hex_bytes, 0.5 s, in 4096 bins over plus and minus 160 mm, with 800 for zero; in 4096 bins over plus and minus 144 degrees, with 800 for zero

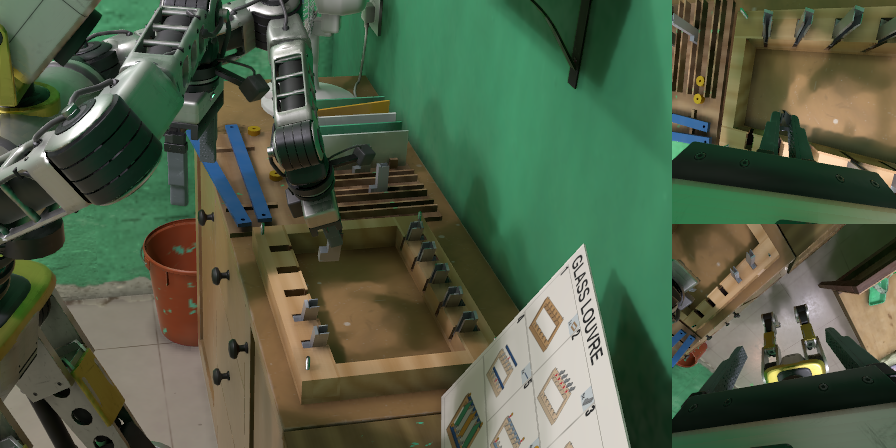R -147 615 1183, 0 100 0, -18 0 -98, 110. L 37 827 1410, 28 89 37, 18 33 -93, 13. Base. Camera 941, 2 50 87, 100 -5 0

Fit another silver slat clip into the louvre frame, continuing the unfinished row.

8008008008008008000005C6B5962C84A7F7802FFF800800800
